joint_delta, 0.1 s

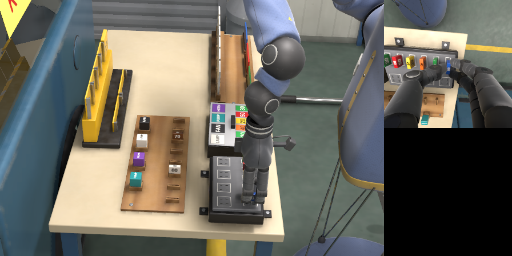R joints 125 -18 -96 105 -63 27 120, 398 377 82, 0 0 -100, -14 99 0, 2, tips 0 -12 176, 15 13 177, -15 12 178. Torso joints 506. Camera 387 1488 1067, 11 -80 -59, -99 -16 3

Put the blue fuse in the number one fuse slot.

R494498496502502493502498t500531482i500475487m500473487
